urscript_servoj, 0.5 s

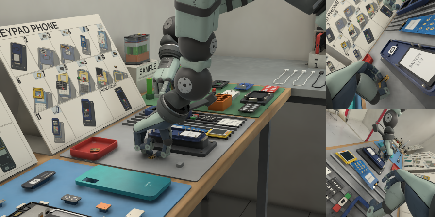R joints 107 24 55 76 30 -45 -107, 531 -74 54, -10 0 -99, -1 100 0, 35, tips 13 7 93, 13 72 94, 5 36 62, -8 33 55. L joints 127 9 22 123 23 32 0, 476 137 -3, 2 1 -100, -100 8 -2, 2, tips 15 -27 90, 16 -48 91, 5 -37 60, -8 -34 53. Torso joints 619. Base. Camera 62 909 354, 43 -86 -28, -90 -44 -2
servoj([1.8711, 0.4218, 0.9615, 1.3219, 0.5318, -0.7833, -1.8588]) # right
rq_move(145) # right
set_thumb([0.013, 0.007, 0.093]) # right
set_index([0.013, 0.072, 0.094]) # right
set_middle([0.005, 0.036, 0.062]) # right
set_ring([-0.008, 0.033, 0.055]) # right
servoj([2.2224, 0.1519, 0.3874, 2.1508, 0.4022, 0.5504, -0.0059]) # left
rq_move(248) # left
set_thumb([0.015, -0.027, 0.090]) # left
set_index([0.016, -0.048, 0.091]) # left
set_middle([0.005, -0.037, 0.060]) # left
set_ring([-0.008, -0.034, 0.053]) # left
set_torso([0.619])
set_base([0.000, 0.000, 0.0000])

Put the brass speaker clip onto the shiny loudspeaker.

servoj([1.8717, 0.4226, 0.9617, 1.3232, 0.5319, -0.7828, -1.8586]) # right
rq_move(144) # right
set_thumb([0.013, 0.006, 0.093]) # right
set_middle([0.005, 0.037, 0.062]) # right
set_ring([-0.008, 0.034, 0.055]) # right
servoj([2.2526, 0.1533, 0.3939, 2.1622, 0.4100, 0.5285, 0.0016]) # left
rq_move(255) # left
set_thumb([0.015, -0.031, 0.089]) # left
set_index([0.016, -0.044, 0.090]) # left
set_middle([0.005, -0.037, 0.056]) # left
set_ring([-0.008, -0.035, 0.049]) # left
set_base([0.000, 0.000, -0.0001])
